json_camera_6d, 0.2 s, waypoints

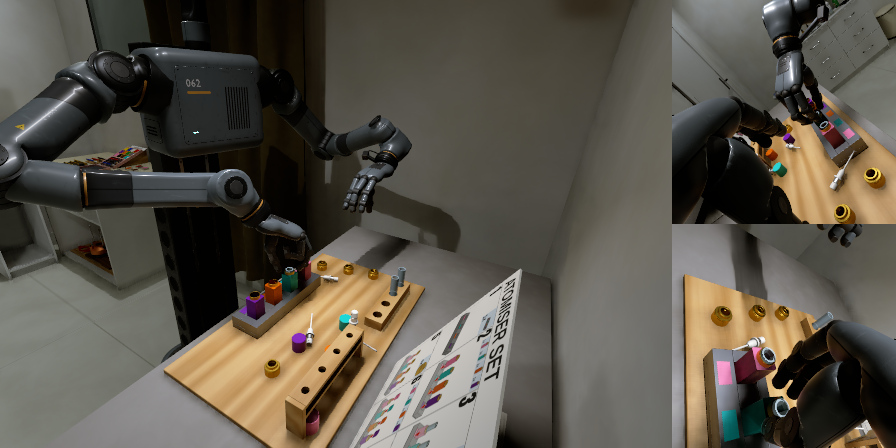R -109 93 752, 2 94 34, 94 -13 30, 28, tips 17 25 124, 26 69 124, 6 69 125, -13 42 62. L 65 -44 879, -22 97 11, 50 2 86, 96, tips 17 13 122, 29 -106 123, 6 -107 125, -18 -107 121. Camera 493, 4 -91 -40
{"right": {"position": [-0.109, 0.093, 0.752], "rotation": [-0.329, -0.313, 0.891, 0.944, -0.133, 0.302], "gripper": 0.028, "thumb": [0.017, 0.025, 0.124], "index": [0.026, 0.069, 0.124], "middle": [0.006, 0.069, 0.125], "ring": [-0.013, 0.042, 0.062]}, "left": {"position": [0.065, -0.044, 0.879], "rotation": [-0.838, -0.239, 0.491, 0.502, 0.018, 0.865], "gripper": 0.096, "thumb": [0.017, 0.013, 0.122], "index": [0.029, -0.106, 0.123], "middle": [0.006, -0.107, 0.125], "ring": [-0.018, -0.107, 0.121]}}

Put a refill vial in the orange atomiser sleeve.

{"right": {"position": [-0.109, 0.093, 0.752], "rotation": [-0.329, -0.313, 0.891, 0.944, -0.133, 0.302], "gripper": 0.026, "thumb": [0.017, 0.026, 0.124], "index": [0.025, 0.068, 0.124], "middle": [0.006, 0.068, 0.124], "ring": [-0.013, 0.041, 0.065]}, "left": {"position": [0.065, -0.044, 0.880], "rotation": [-0.838, -0.239, 0.491, 0.502, 0.018, 0.865], "gripper": 0.096, "thumb": [0.017, 0.013, 0.122], "index": [0.029, -0.106, 0.123], "middle": [0.006, -0.107, 0.125], "ring": [-0.018, -0.107, 0.121]}}
